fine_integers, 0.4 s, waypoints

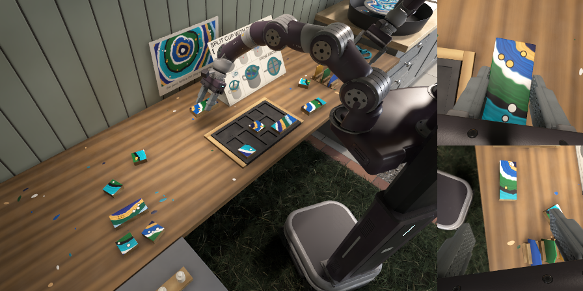R 410 -104 237, 3 55 -84, 85 43 31, 94. L 465 559 108, -21 52 -82, 93 38 0, 50. Base. Camera -421 760 844, 65 -19 -74, -30 -96 -1
40964,-10390,23675,-13584,-24343,-7475,9400,46459,55914,10767,-14505,-21646,-4531,4995,0,0,0

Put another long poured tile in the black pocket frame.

40992,-10685,23637,-13580,-24345,-7495,9400,46560,55644,10967,-14494,-21561,-4582,4010,-1710,3843,36
